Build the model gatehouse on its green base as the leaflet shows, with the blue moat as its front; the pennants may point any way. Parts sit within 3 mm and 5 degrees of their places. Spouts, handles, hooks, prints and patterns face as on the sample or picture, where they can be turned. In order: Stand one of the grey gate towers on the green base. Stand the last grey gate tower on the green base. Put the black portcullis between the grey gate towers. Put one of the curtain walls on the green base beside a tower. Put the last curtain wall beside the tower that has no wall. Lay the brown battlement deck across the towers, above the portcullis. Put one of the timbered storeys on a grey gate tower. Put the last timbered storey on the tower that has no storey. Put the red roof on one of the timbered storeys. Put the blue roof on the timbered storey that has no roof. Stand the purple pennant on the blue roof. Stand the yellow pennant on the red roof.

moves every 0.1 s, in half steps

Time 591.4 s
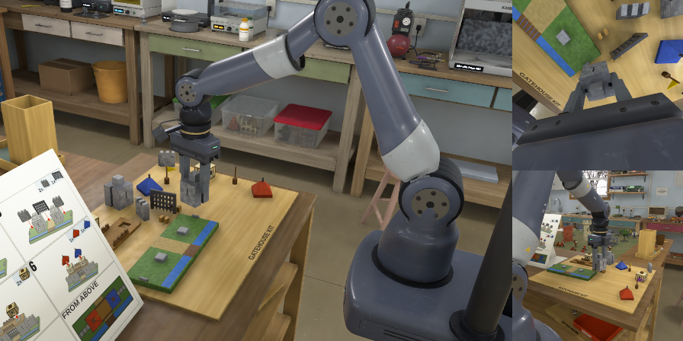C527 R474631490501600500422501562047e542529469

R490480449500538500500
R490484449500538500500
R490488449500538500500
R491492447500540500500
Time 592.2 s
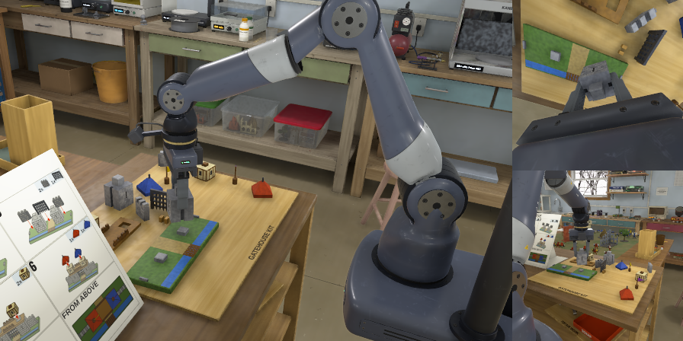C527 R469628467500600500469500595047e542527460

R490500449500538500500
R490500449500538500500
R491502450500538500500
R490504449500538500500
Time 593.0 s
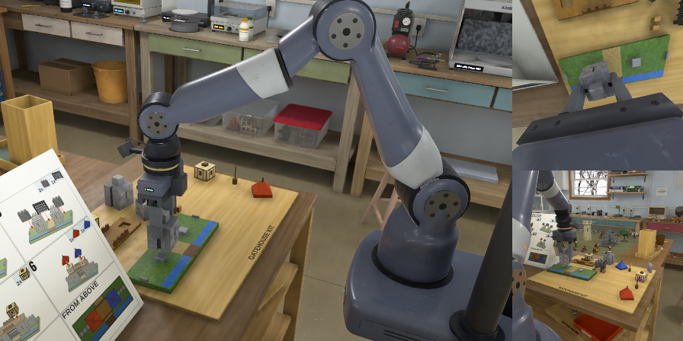C527 R464631446500600501523499597047e537530450

R497510482499514502500
R500510488499510502500
R500506496
hold
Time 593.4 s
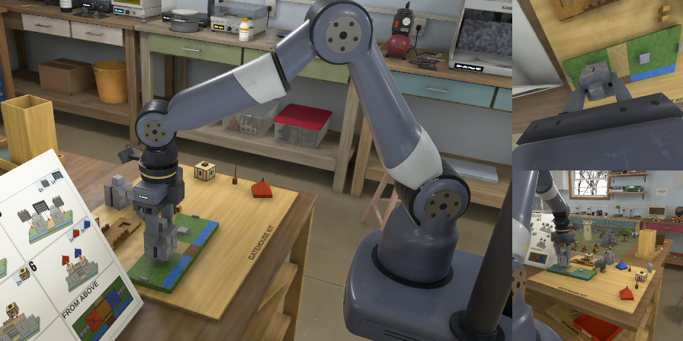C527 R464633444500600500529500596047e536531449

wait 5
R503496502
hold
hold
R502498501
hold
R502504501
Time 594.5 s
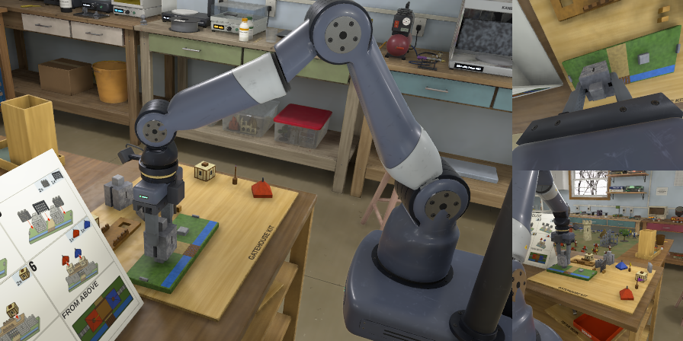C527 R464633444500600500529500596047e536531449

R502510501502502501500
R503512499
R503510499500500500500
R502508501
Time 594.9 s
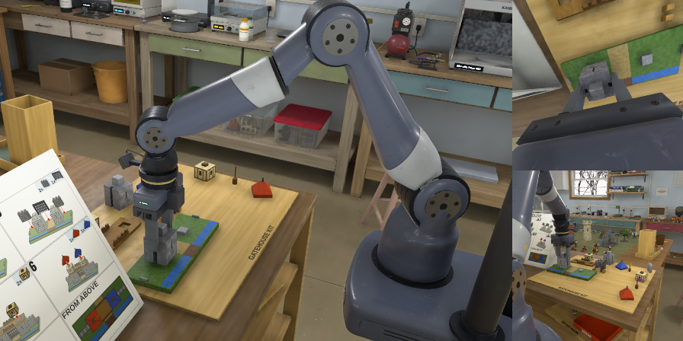C527 R464636444499600501529500596047e535532449

R502506501
R503506502
R503508502
hold
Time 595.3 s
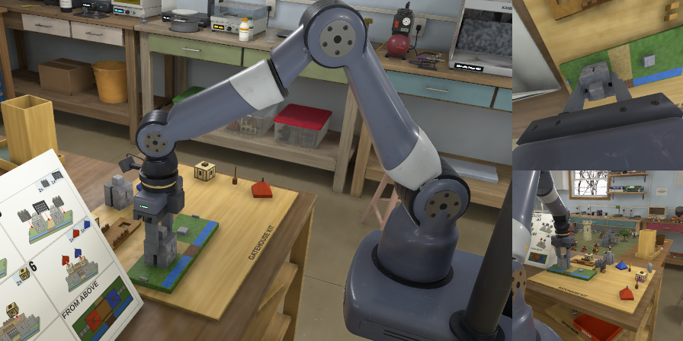C527 R464638444499600500529500596047e534533449

hold
R502502501502500501510
R502502501502500501509
hold
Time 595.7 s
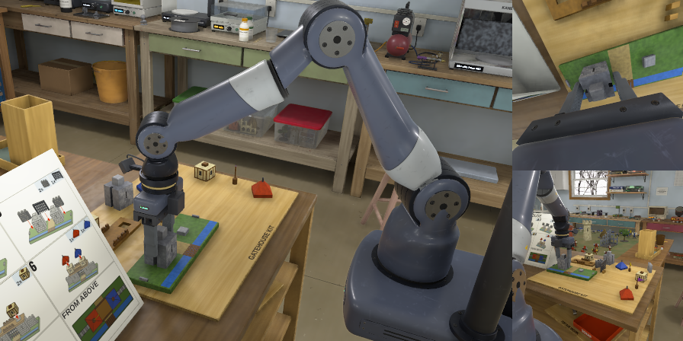C527 R464639444499600501529500596056e534533449

R502498501500500500500
R502494501
R502482501
R502464501
R501442506
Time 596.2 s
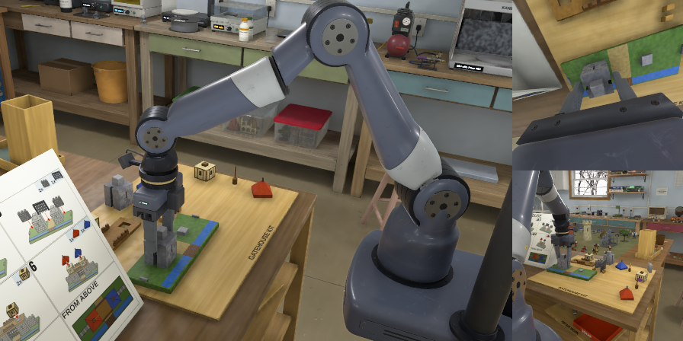C527 R463635444499600501529500596056e535532449

R494430513500502500509
R477430540502504504500
R459444569503508507500
R448466586503510507500
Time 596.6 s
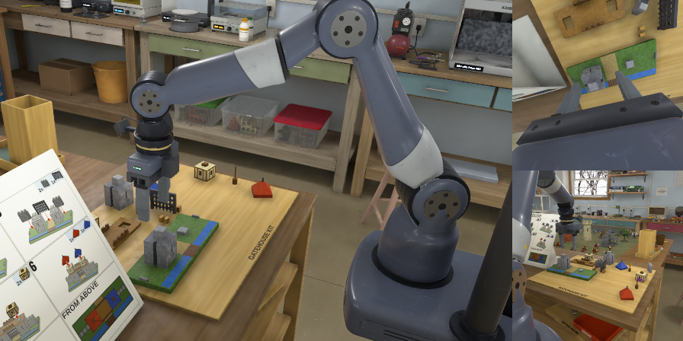C527 R458621452497600502532499595065e538530452

R444484593505512508500
R443496594505512510500
R443504594505510510500
R443510594504510509500
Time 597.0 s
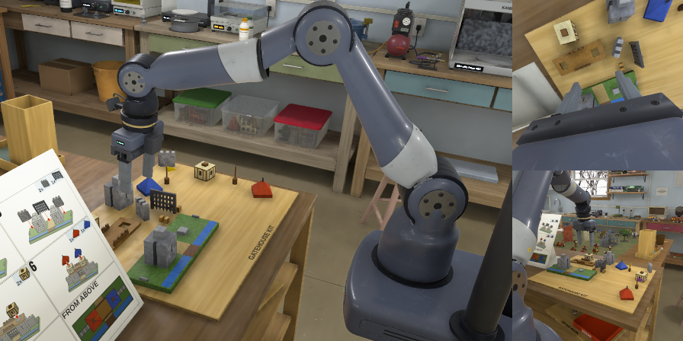C527 R445619472491599505540499592065e531536460

R443516594504512509500
R444522593505512510500
R447526587505510510500
R457528572504508509500
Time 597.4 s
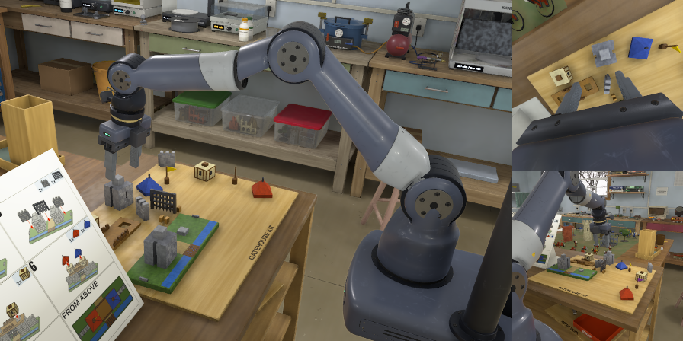C527 R434623489486599509547499588065e522547469

R470526552503506507500
R483520527
R492516516501502503500
R499508506
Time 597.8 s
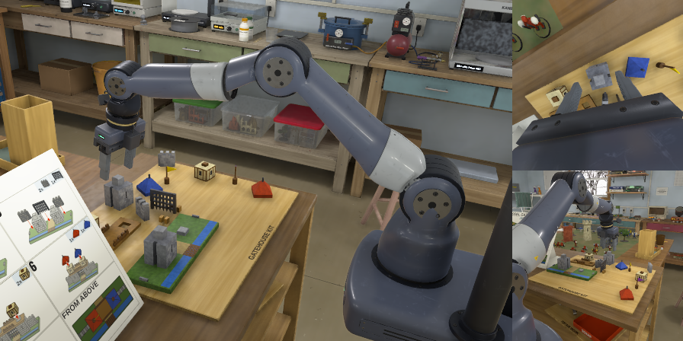C527 R428629499483598511550499586065e518554473

hold
hold
hold
hold
R504512498
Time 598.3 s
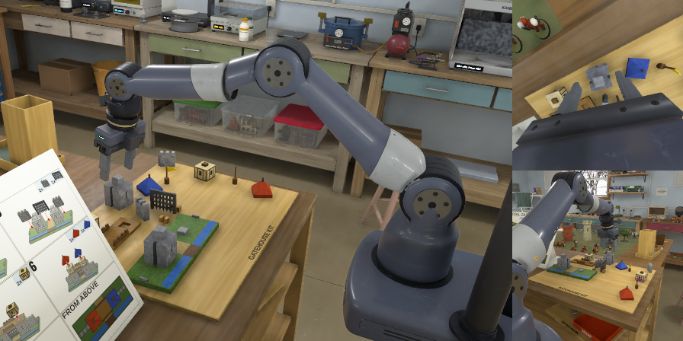C527 R427630500482598511551500586065e518554473

R506526499
R506538499
R504540500
R503534499
